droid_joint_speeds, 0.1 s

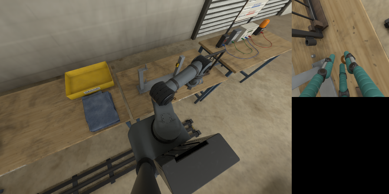R joints 17 61 75 87 115 24 53, 406 -544 72, 39 -38 -84, -91 -32 -27, 32. Torso joints 873. Base. Camera 0 141 929, 45 -20 -87, -41 -91 0

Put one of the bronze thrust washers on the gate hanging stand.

[-0.18, 0.18, -0.20, 0.25, -0.03, 0.05, -0.09, 0.78, 0.000, 0.000, 0.000, 0.00]
